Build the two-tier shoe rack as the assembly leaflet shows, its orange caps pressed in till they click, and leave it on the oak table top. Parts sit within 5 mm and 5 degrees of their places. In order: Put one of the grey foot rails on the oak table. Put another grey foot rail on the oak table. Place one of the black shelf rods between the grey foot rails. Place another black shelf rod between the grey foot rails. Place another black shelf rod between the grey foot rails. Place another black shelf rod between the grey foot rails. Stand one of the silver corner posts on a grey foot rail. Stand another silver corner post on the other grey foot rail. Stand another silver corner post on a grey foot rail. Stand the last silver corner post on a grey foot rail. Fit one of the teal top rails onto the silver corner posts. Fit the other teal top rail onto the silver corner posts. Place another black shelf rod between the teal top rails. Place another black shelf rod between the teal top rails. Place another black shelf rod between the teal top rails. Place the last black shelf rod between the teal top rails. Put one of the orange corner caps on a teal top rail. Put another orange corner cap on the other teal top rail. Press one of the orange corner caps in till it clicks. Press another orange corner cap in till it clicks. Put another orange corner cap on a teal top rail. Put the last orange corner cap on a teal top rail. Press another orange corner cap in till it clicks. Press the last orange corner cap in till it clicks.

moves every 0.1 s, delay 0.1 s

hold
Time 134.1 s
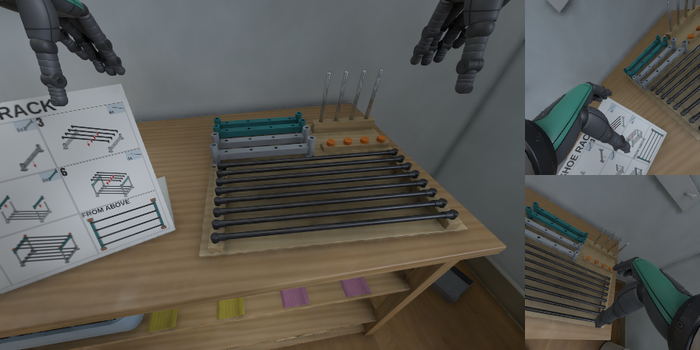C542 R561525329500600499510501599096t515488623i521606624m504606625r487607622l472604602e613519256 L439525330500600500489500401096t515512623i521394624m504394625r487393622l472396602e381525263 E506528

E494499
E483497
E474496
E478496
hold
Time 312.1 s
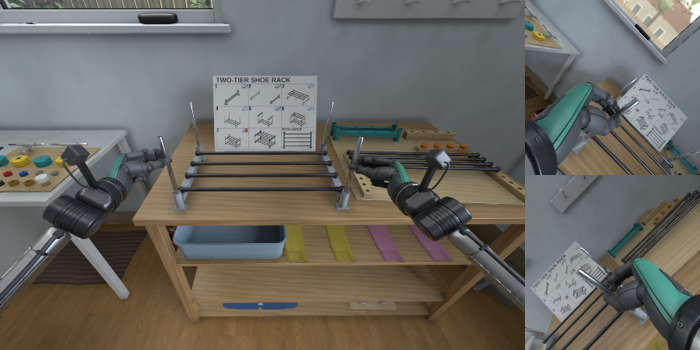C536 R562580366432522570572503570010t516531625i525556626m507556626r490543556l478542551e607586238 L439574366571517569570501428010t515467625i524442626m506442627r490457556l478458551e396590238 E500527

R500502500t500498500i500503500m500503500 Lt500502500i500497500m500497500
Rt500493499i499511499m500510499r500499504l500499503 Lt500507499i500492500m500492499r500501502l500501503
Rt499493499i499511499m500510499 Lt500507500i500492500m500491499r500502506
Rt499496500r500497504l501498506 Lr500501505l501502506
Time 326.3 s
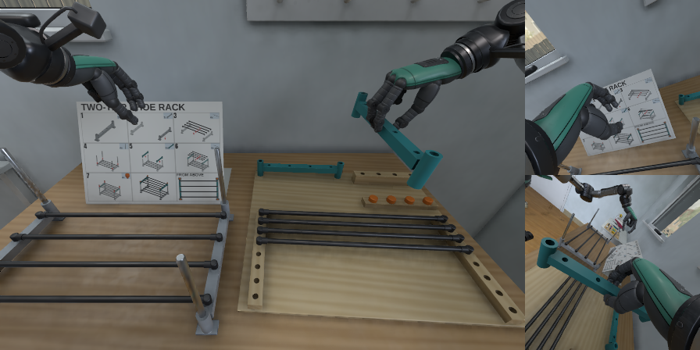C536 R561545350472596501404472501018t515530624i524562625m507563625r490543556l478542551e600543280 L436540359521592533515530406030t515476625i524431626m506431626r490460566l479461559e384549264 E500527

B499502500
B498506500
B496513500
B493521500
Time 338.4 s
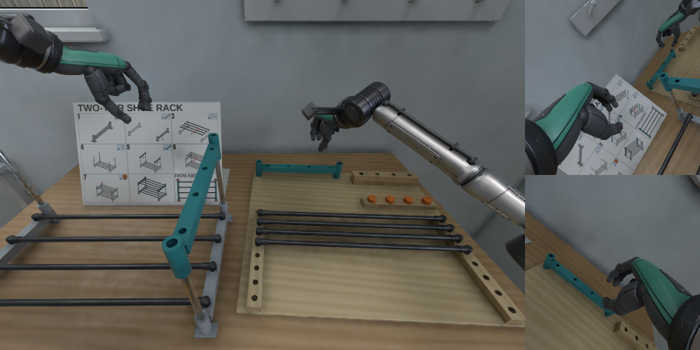C536 R540577391498597526491474596030t515524625i524569626m506569625r490541565l479539560e588556285 L436539359514596523450527418030t515476625i524431626m506431626r490460566l479461559e386548267 E500527

R478535528501511500500
R485533519501508500500
R494528509
R500517502
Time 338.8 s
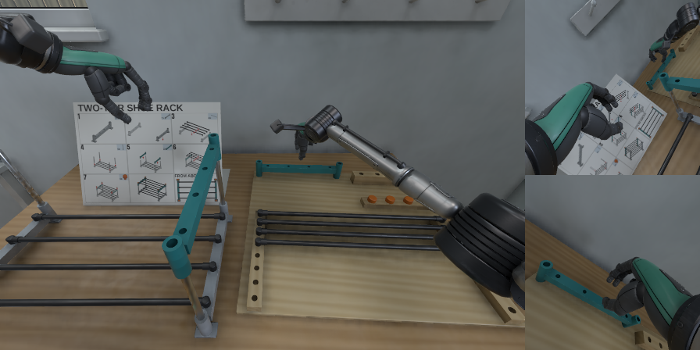C536 R532593403501596526505474596030t515524625i524569626m506569625r490541565l479539560e570558291 L436539359514596523450527418030t515476625i524431626m506431626r490460566l479461559e386548267 E500527

hold
hold
hold
hold
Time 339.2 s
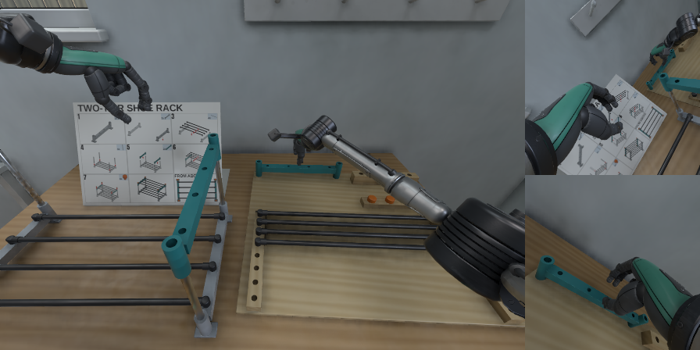C536 R532596403502596527505473596030t515524625i524569626m506569625r490541565l479539560e569559291 L436539359514596523450527418030t515476625i524431626m506431626r490460566l479461559e386548267 E500527

R500500500
R500501500
R501509500
R502517500
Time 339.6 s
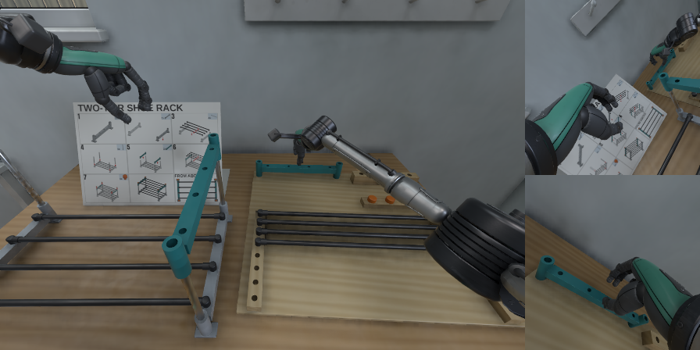C536 R532596403502596527505473596030t515524625i524569626m506569625r490541565l479539560e569559291 L436539359514596523450527418030t515476625i524431626m506431626r490460566l479461559e386548267 E500527

R502520500
R500518500501500500500t500503500i500496500m500497500
R500516499t500505500i500493500m500495500
R501514499t500505500i500493500m500495500
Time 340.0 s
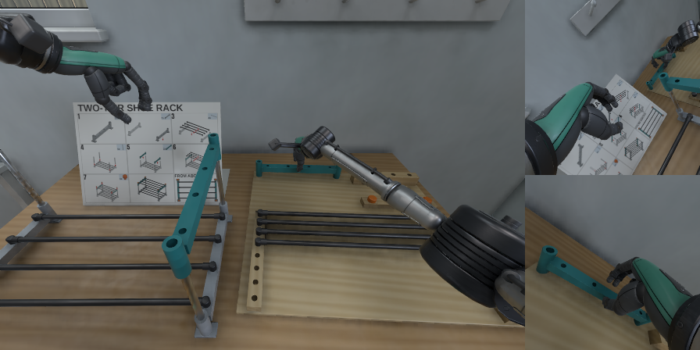C536 R532605403502596527505473596027t515526625i524567626m506567625r490541565l479539560e568563290 L436539359514596523450527418030t515476625i524431626m506431626r490460566l479461559e386548267 E500527

R501508500t500505500m500495500
Rt500503499i499496499m500499499
Rt501510497i499493498m500496498r500500499l500500498
Rt501517494i498490496m500493496r500500497l501500497
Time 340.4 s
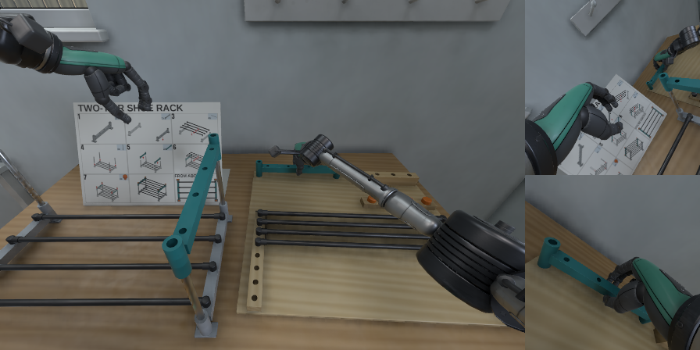C536 R532607403502596528505472596020t515528625i524563626m506564626r490541565l479539560e568563290 L436539359514596523450527418030t515476625i524431626m506431626r490460566l479461559e386548267 E500527

Rt502519494i498489496m499491497
Rt502519494i498488496r500500497l501501497
Rr500500497
Rl500500498
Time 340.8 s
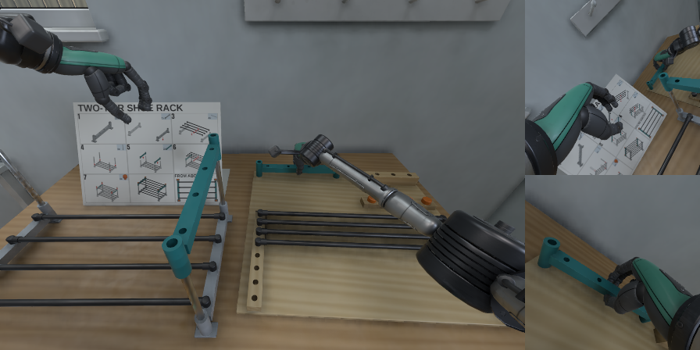C536 R532608403502596528505472596018t515530624i524562625m506563625r490541562l479539556e568563290 L436539359514596523450527418030t515476625i524431626m506431626r490460566l479461559e386548267 E500527

R500498500m500492497r500500497l500500498
R500491500
R500480500r500501497l500501498
R500468500
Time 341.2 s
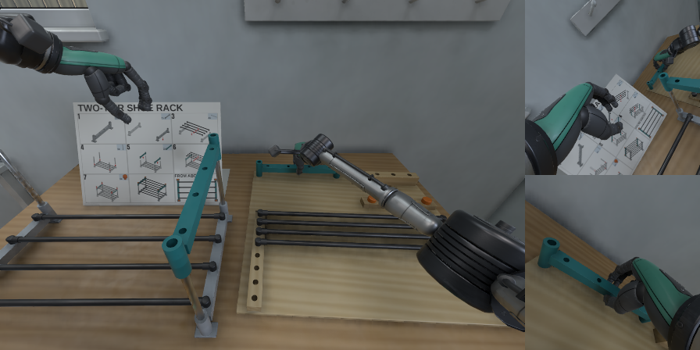C536 R532607403502596527505473596018t515530624i524562625m506562625r491541559l479540554e568563290 L436539359514596523450527418030t515476625i524431626m506431626r490460566l479461559e386548267 E500527

R500461498500499500500e510485503
R500459491500493500500i499490497r499501499l500501499e520486500
R500463484500486500500
R501470480500482500500
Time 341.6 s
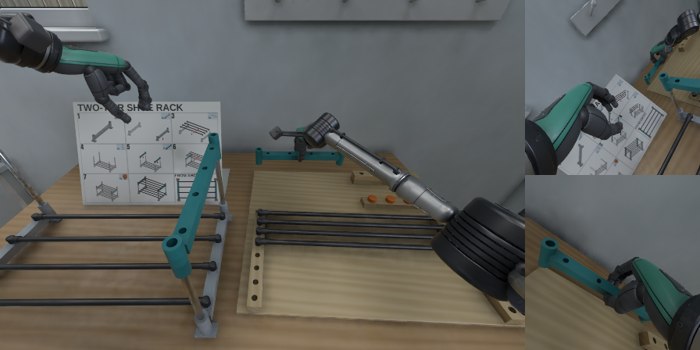C536 R532592402501596528501472596017t515530624i524561625m506562625r490542557l479541552e573558290 L436539359514596523450527418030t515476625i524431626m506431626r490460566l479461559e386548267 E500527

R501477478500481500500
R501480478499481500500
R501481478499480500500
R500481478500480501500
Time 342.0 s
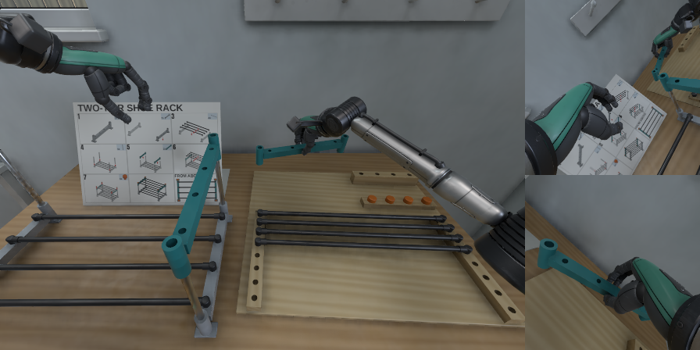C536 R532581393494596527476472593017t515530624i524561625m506562625r490542557l478541552e585557286 L436539359514596523450527418030t515476625i524431626m506431626r490460566l479461559e386548267 E500527

R501481477500480501500
R501481477499480500500
R501481478499480500500
R500481479500480501500
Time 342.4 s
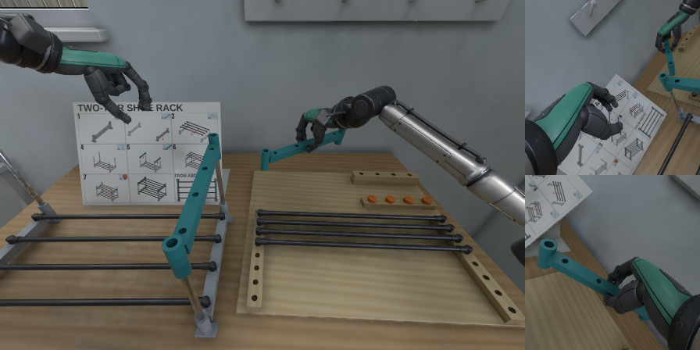C536 R532573383486596523448473581017t515530624i524561625m506562625r490542557l478541552e593555282 L436539359514596523450527418030t515476625i524431626m506431626r490460566l479461559e386548267 E500527

R500481478500480501500
R500481478500480500500
R500481478500480500500
R500481479499480500500
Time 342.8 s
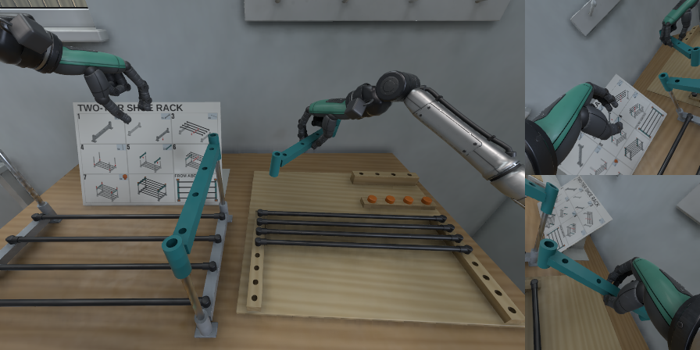C536 R531566375480596520430472566017t515530624i524561625m506562625r490542557l478541552e595554281 L436539359514596523450527418030t515476625i524431626m506431626r490460566l479461559e386548267 E500527

R500481479499480500500e501491501
R500481479499480501500
R501480478499481501500
R500480478500481500500
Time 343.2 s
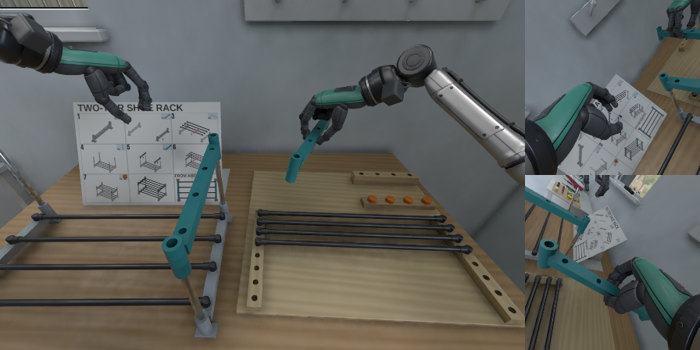C536 R531558365475596513414472544017t515530624i524561625m506562625r490542557l478541552e596551281 L436539359514596523450527418030t515476625i524431626m506431626r490460566l479461559e386548267 E500527

R500481478500480500500
R499481479500480500500
R500482480499481500500
R500484483499484500500
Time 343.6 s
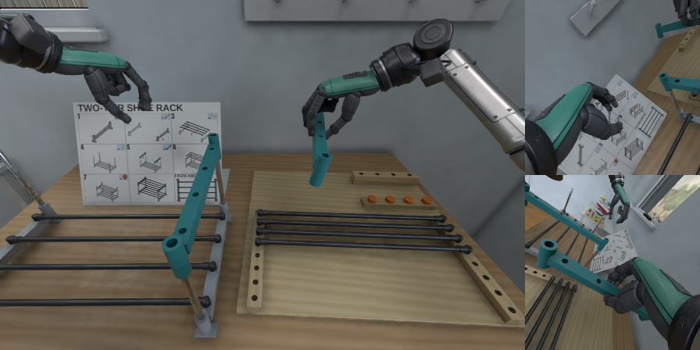C536 R531550356473596506406472518017t515530624i524561625m506562625r490542557l478541552e594548283 L436539359514596523450527418030t515476625i524431626m506431626r490460566l479461559e386548267 E500527

R500489487499488500500
R499494493
R500498497500498500500
hold
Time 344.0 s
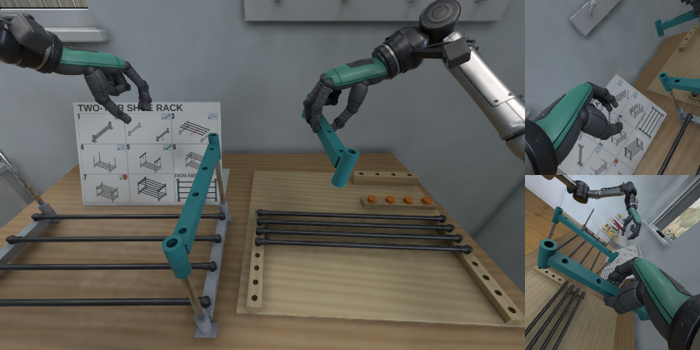C536 R531546350472596500404472501017t515530624i524561625m506562625r490542557l478541552e591546285 L436539359514596523450527418030t515476625i524431626m506431626r490460566l479461559e386548267 E500527

hold
R500499500
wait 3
Rt503520493i497489496r500501499
hold
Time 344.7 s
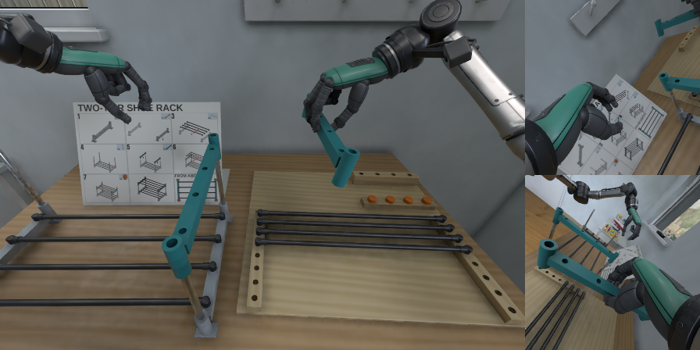C536 R531545350472596500404472501017t515530624i524561625m506562625r490542557l478541552e591546285 L436539359514596523450527418030t515476625i524431626m506431626r490460566l479461559e386548267 E500527

hold
hold
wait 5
B500501500
B499504500
